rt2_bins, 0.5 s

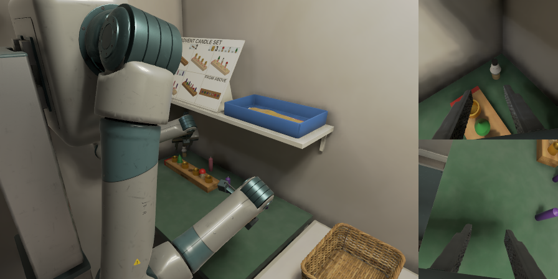R 336 -213 97, 18 47 -87, 98 1 21, 59. L 579 362 113, 32 61 -73, 89 -46 -1, 56. Base. Camera -149 -649 705, 61 68 -41, 74 -67 0

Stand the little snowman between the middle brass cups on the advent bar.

0 128 128 128 128 128 128 138 165 173 103 99 146 94 143 128 128 128
